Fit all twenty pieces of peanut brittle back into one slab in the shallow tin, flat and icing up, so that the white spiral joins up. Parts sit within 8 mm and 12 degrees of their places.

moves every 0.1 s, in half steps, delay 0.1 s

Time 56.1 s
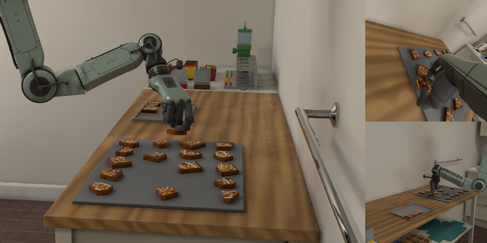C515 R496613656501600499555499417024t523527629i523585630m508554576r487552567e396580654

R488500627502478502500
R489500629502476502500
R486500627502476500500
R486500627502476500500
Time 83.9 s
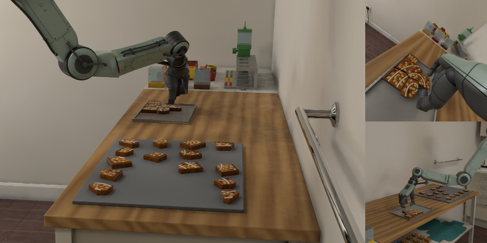C515 R491616749499600501513499599030t521522629i522590631m508552589r486548579e421568675

R470500383498522500500
R468502377498524502500
R467502375498524500500
R467502375498524500500
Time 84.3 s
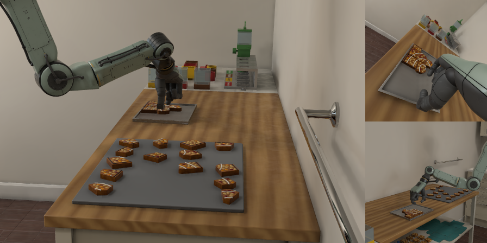C515 R485615723501600501529499596030t521522629i522590631m508552589r486548579e406577661

R467504375498524502500
R469502375498524502500
R469502375498524502500
R467502375498524502500
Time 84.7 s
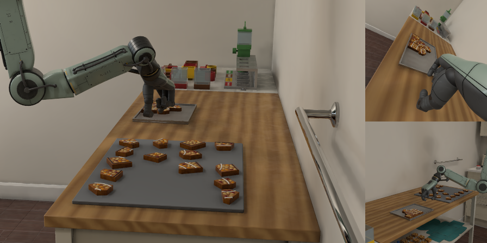C515 R478615696501600501546498589030t521522629i522590631m508552589r486548579e389582651

R468502377496524503500
R467502375496524501500
R467504375498524500500
R468504379498524502500
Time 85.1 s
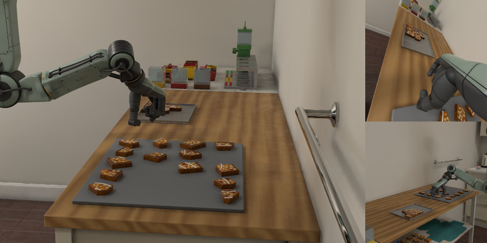C515 R471615669501600501562499579030t521522629i522590631m508552589r486548579e375583647

R470502381496524503500
R470502383496522503500
R473502385498522502500
R474502396498520500500
